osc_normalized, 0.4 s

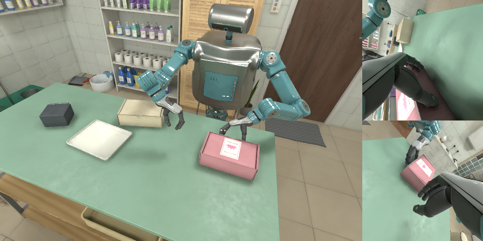R 641 -124 923, 9 4 -100, 0 100 4, 24, tips 15 28 125, 21 66 125, 4 67 126. L 536 142 823, 41 -5 -91, 11 99 0, 85, tips 16 3 125, 21 -97 126, 4 -97 125. Base. Camera 1238 104 1465, -74 -24 -63, -33 94 3

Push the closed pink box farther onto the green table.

[0.000, 0.000, 0.000, 0.000, 0.000, 0.000, 0.51, 0.000, 0.000, 0.000, 0.000, 0.000, 0.000, 0.000, 0.000, 0.000, 0.538, -0.002, 0.011, -0.026, -0.209, 0.005, -0.77, 0.000, 0.000, 0.000, 0.000, 0.000, 0.000, 0.000, 0.000, 0.000, 0.000, 0.000, 0.000]
